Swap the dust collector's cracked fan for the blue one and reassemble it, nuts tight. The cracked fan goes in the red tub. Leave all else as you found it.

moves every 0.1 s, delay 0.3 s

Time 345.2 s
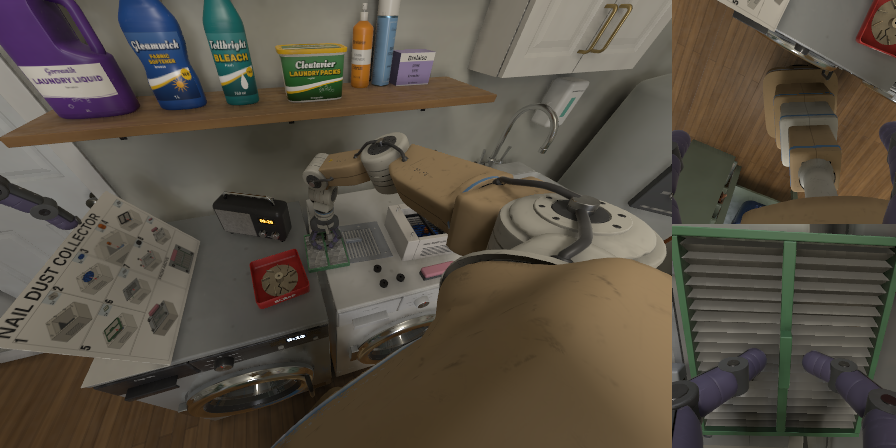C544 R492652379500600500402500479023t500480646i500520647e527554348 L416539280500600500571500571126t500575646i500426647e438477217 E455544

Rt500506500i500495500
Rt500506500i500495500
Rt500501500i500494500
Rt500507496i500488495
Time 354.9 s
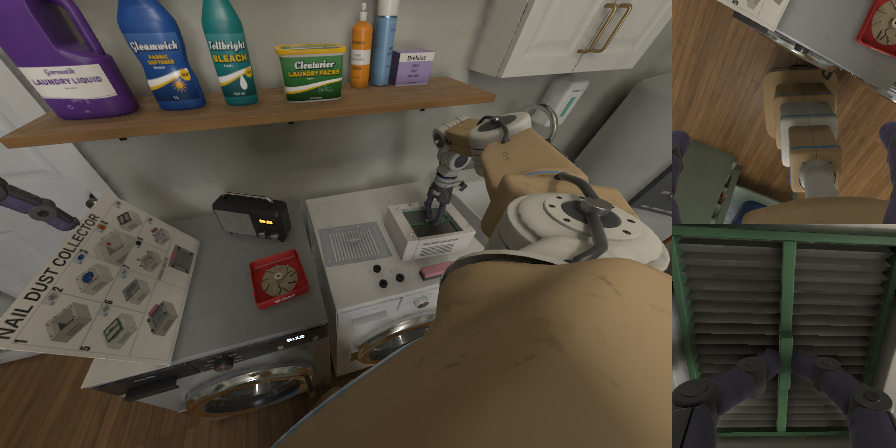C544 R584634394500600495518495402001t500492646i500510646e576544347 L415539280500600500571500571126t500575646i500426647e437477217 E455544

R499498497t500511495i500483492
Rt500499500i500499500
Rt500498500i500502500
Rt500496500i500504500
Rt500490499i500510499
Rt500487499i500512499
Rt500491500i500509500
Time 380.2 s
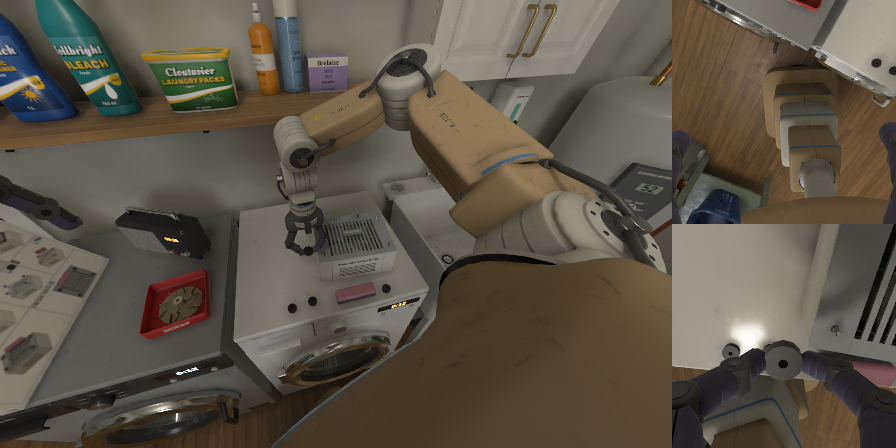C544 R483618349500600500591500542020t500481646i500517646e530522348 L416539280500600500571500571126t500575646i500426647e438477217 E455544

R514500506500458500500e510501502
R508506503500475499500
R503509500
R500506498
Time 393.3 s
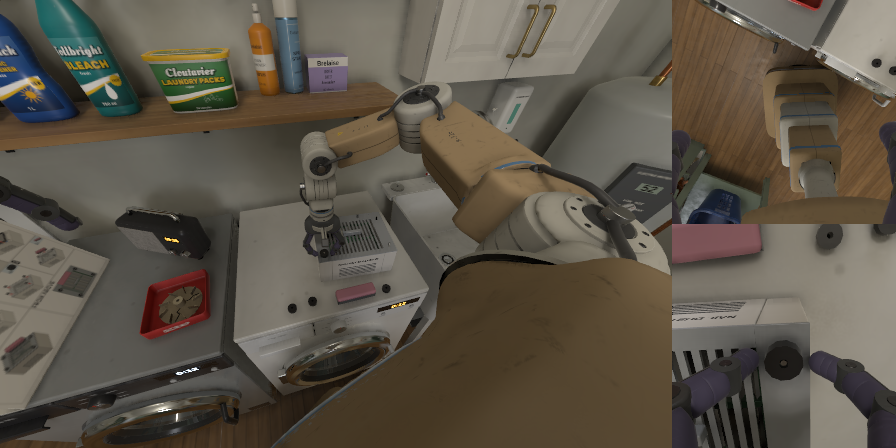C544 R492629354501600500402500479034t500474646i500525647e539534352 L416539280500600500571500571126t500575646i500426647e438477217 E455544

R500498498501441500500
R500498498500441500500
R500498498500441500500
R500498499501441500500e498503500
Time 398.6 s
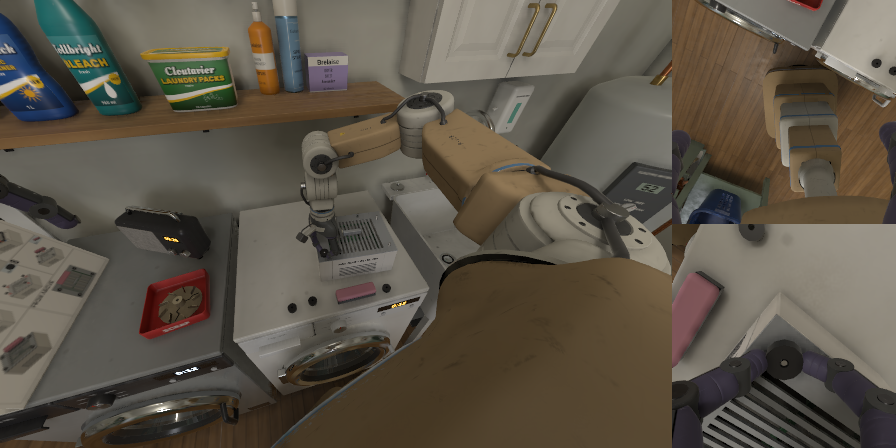C544 R493628354500600500432500573020t500482645i500518646e541537352 L416538280500600500571500571126t500575646i500426647e438477217 E455544

Rt500509497i500486495
R500498498500499500500t500503499i500495498
Rt500499500i500501500
R500498498500498500500t500497500i500503500
R500498498500494500500t500495500i500504500
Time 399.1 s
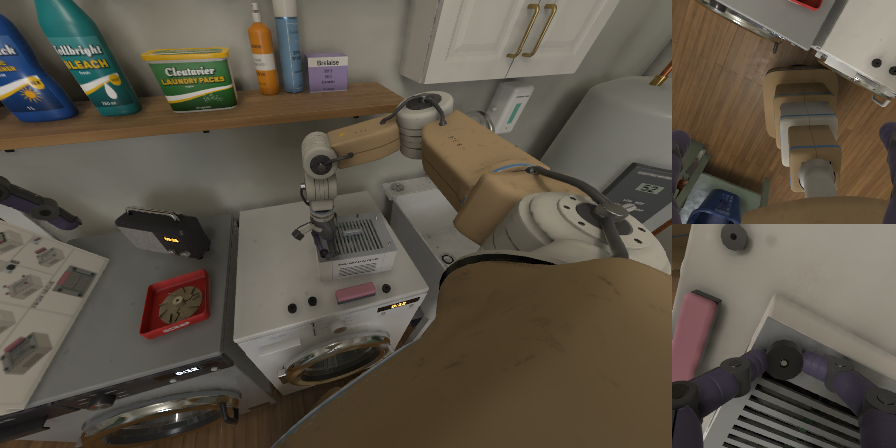C544 R493629354500600500441500580020t500481645i500518646e541537352 L416539280500600500571500571126t500575646i500426647e438477217 E455544

R500499498500476500500
R501499498500455500500t500498500
R501498499500444500500t500499500i500503500
R500498499500440500500e495492499
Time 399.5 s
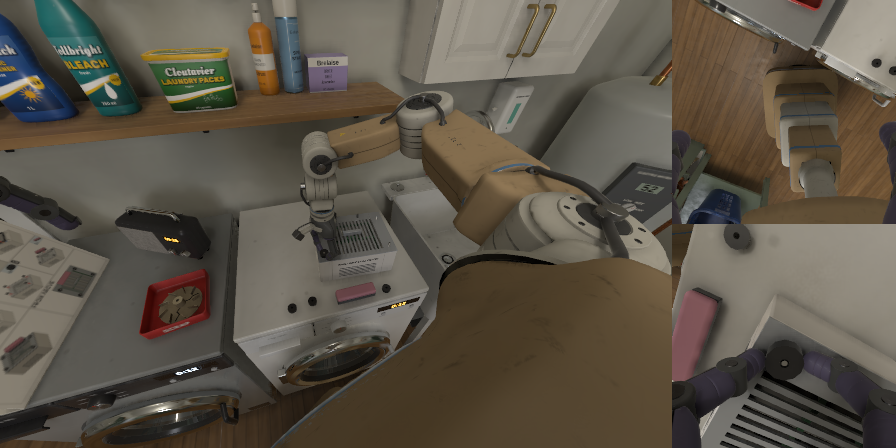C544 R492629354500600500437500578026t500478645i500521646e541537352 L416539280500600500571500571126t500575646i500426647e438477217 E455544

R500498498501440500500t500499500
R499498498501439500500
R500498498500440500500e496492499
R500498499500440500500
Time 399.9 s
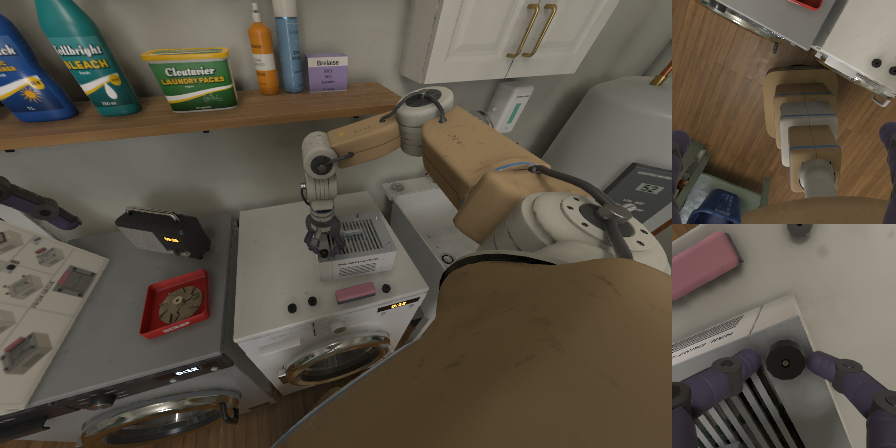C544 R493629354500600500401500513032t500476645i500524646e540535352 L416539280500600500571500571126t500575646i500426647e438477217 E455544

R500498498500440500500
R500499498500441500500e493493498
R500498498501441500500
R500498499501440500500e499498500
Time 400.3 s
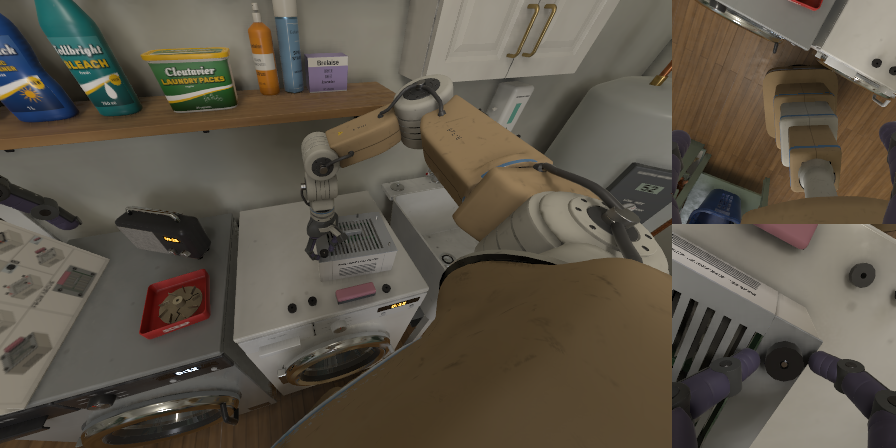C544 R493629354500600500429500430033t500475645i500525646e539531352 L416539280500600500571500571126t500575646i500426647e438477217 E455544

R501498499500441500500
R501499498500440500500e499502500
R500498498501439500500
R500498498501440500500e498504500
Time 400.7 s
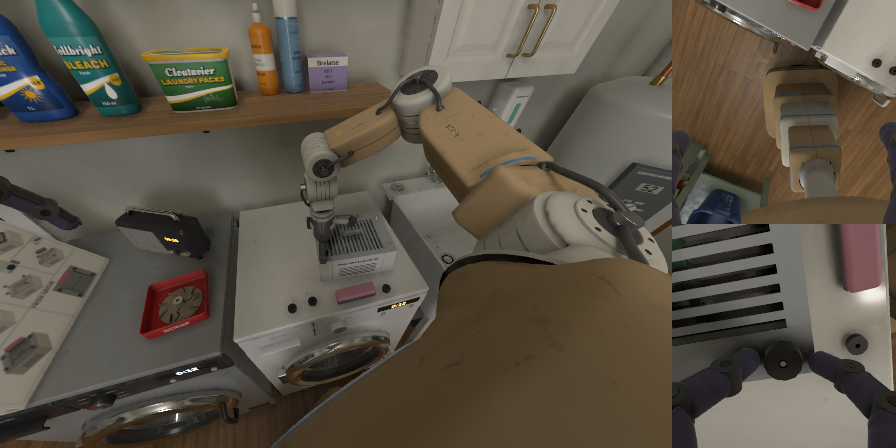C544 R492629354500600500509500400033t500475645i500525646e538529351 L416539280500600500571500571126t500575646i500426647e438477217 E455544

R500498498500441500500
R501499499500440500500e499502500
R500499499501439500500
R500498498501440500500e499501500
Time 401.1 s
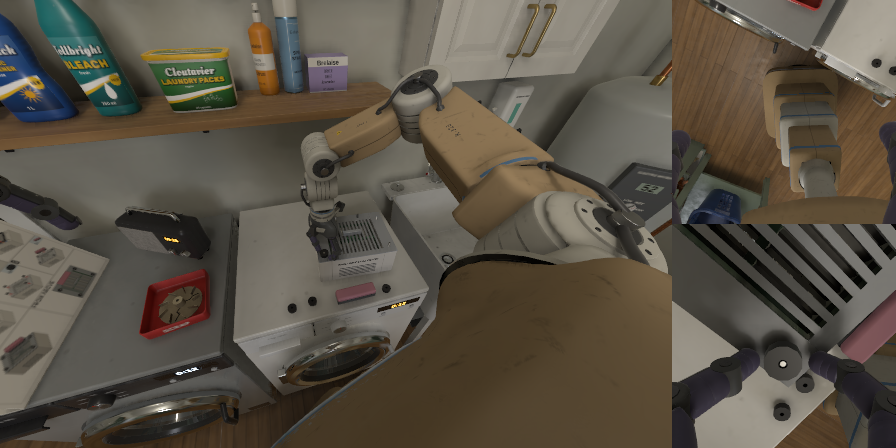C544 R492629354500600500583500445033t500475645i500525646e538529351 L416539280500600500571500571126t500575646i500426647e438477217 E455544

R500498498500440500500
R500498498500441500500e499500500
R500498499500441500500e498503500
R501499499500444500500
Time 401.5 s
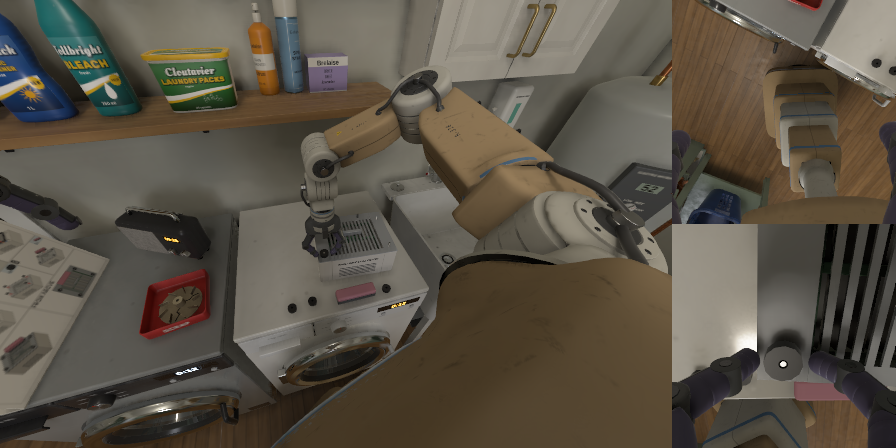C544 R493629354500600500595500531033t500475645i500525646e538529351 L416539280500600500571500571126t500575646i500426647e438477217 E455544

R500499498500465500500
R500498498
R500498499501498500500
hold
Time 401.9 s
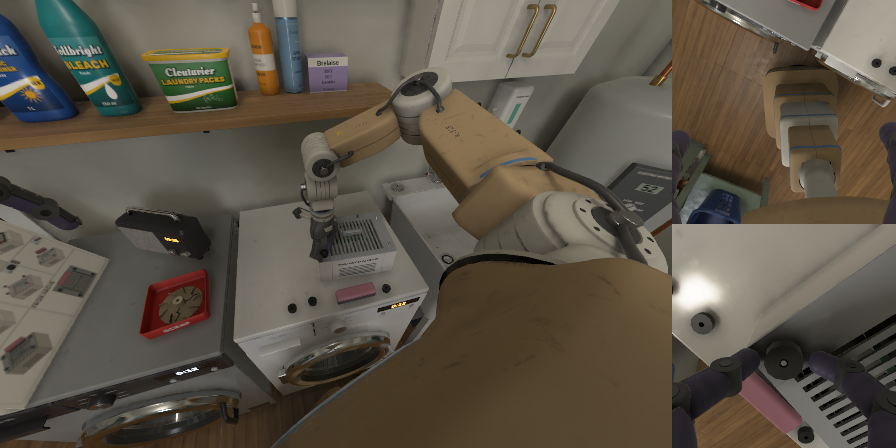C544 R493629354500600500538500593033t500475645i500525646e538529351 L416539280500600500571500571126t500575646i500426647e438477217 E455544

R500498498500500500500
hold
Rt500504500i500495500
hold
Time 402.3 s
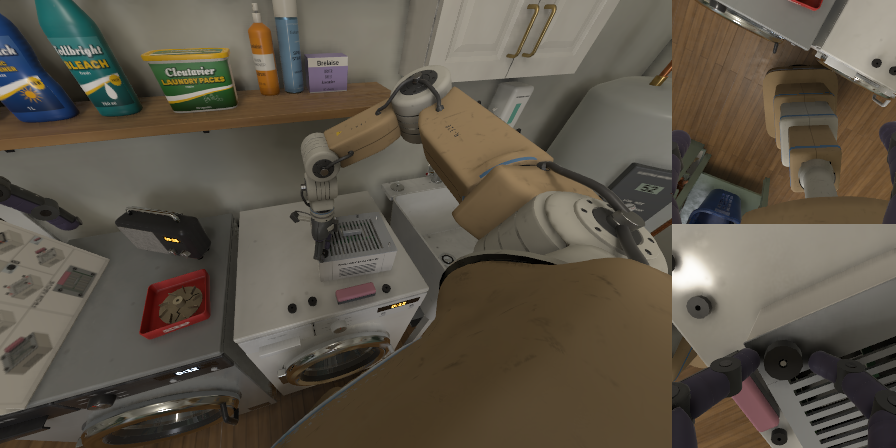C544 R493629354500600500527500596033t500475645i500525646e538529351 L416539280500600500571500571126t500575646i500426647e438477217 E455544

R500497498
Rt500504500i500495500
Ri500495500
Rt500504501i500498500
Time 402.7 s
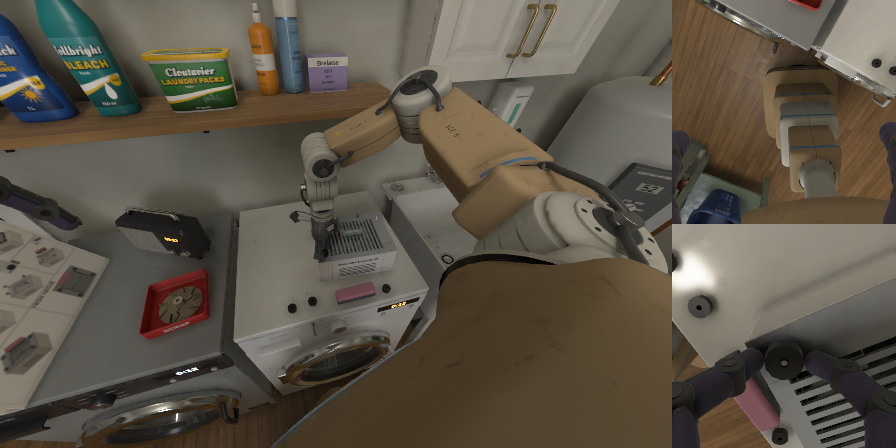C544 R493629354500600500527500596026t500478645i500521646e538529351 L416539280500600500571500571126t500575646i500426647e438477217 E455544

R500499499500504500500t500505499i500491497
R500499498500524500500t500518492i500471486
R500499498500547500500t500530483i500456472
R500499499500557500500t500533480i500452466
R500498499500560500500t500533480i500452466
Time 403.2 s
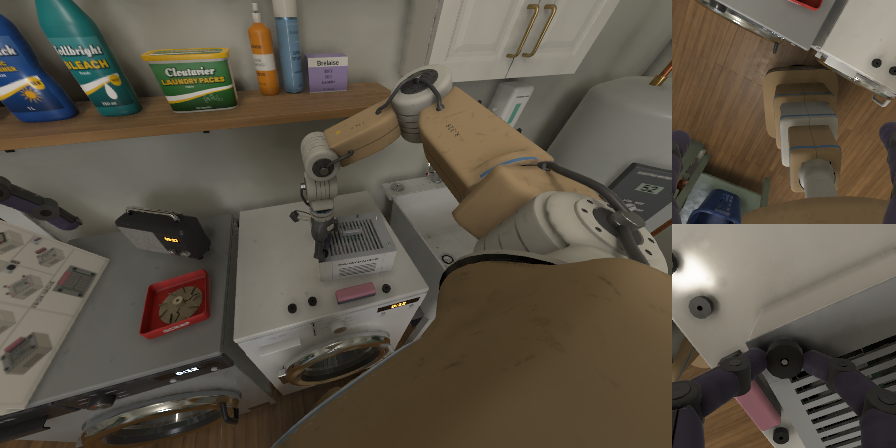C544 R492629354500600500529500596022t500481646i500519647e538529351 L416539280500600500571500571126t500575646i500426647e438477217 E455544

R500498498500560500500
R500498498500558500500
R500498499500558500500e499504500
R501498498500558500500
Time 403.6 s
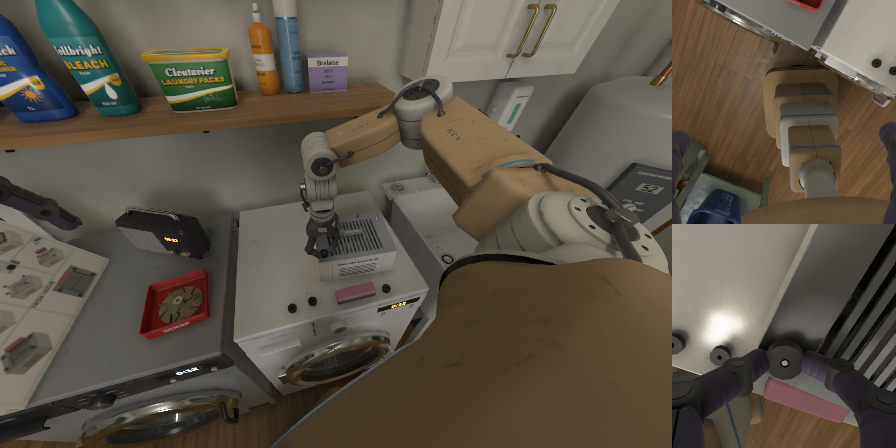C544 R492629354500600500588500548018t500483645i500517646e539533352 L416539280500600500571500571126t500575646i500426647e438477217 E455544

R501498498500560500500
R501498498500560500500e499503499
R501498498500559499500
R501498498499558499500e497501500
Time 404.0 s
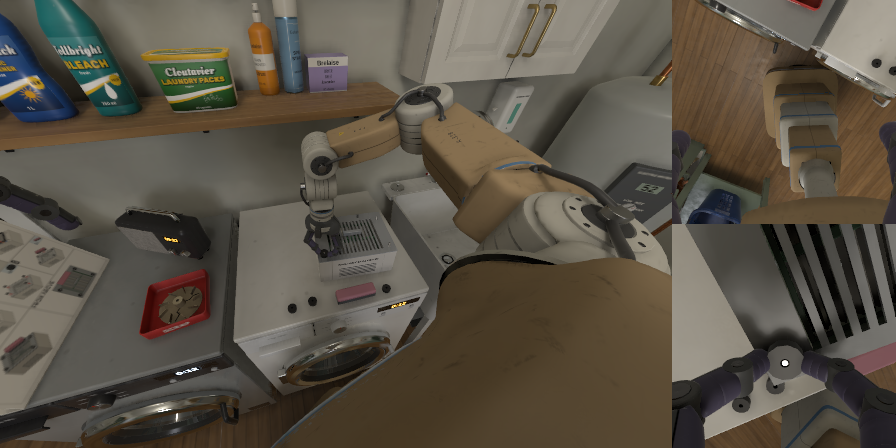C544 R492629354500600500593500463018t500483645i500517646e540535352 L416539280500600500571500571126t500575646i500426647e438477217 E455544

R500498498499559500500e498500500
R500498497500559500500e498499500
R501498497500560500500
R500498497500559500500e498500499
